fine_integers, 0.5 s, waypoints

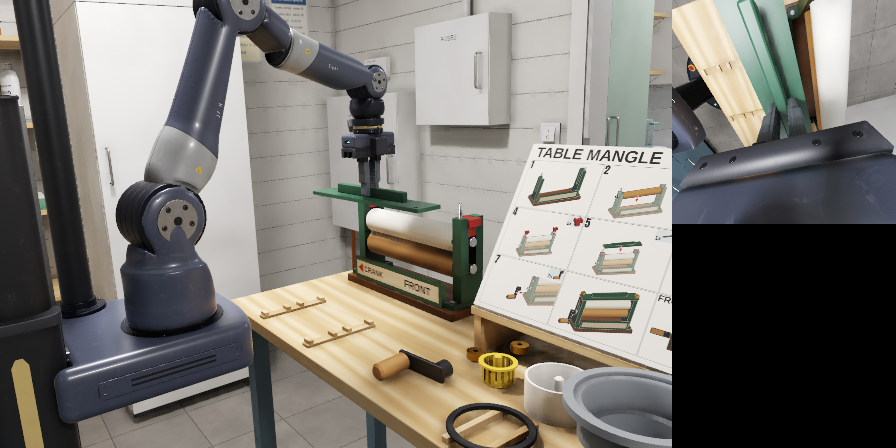R 528 67 247, 0 0 -100, 100 5 0, 14. Base. Camera -180 -878 430, 53 82 -21, 83 -55 -5
52793,6705,24665,-21689,-22693,-20,1371,0,0,0

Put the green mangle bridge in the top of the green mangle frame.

60027,4360,30034,-21436,-22986,1,0,0,5,0
